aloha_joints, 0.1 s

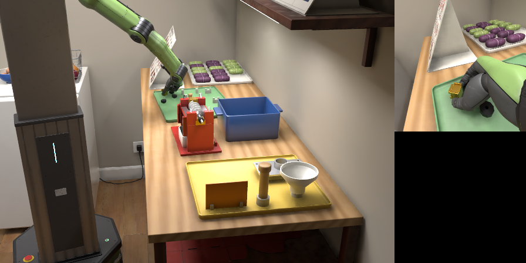R joints -35 49 39 44 107, 176 -594 31, 45 43 -78, 69 -73 0, 14, tips 15 27 124, 16 68 125, 6 44 74, -10 40 66. Torso joints 907. Base. Camera -1900 54 763, 85 -34 -40, -37 -93 -1
[-0.603, 0.863, 0.677, 0.769, 1.860, 0.15, 0.015, 0.027, 0.124, 0.016, 0.068, 0.125, 0.006, 0.044, 0.074, -0.010, 0.040, 0.066, 0.907, 0.000, 0.000, 0.000]

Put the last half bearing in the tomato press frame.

[-0.602, 0.863, 0.676, 0.770, 1.860, 0.00, 0.016, 0.038, 0.122, 0.016, 0.058, 0.123, 0.006, 0.044, 0.071, -0.010, 0.040, 0.063, 0.907, 0.000, 0.000, 0.000]
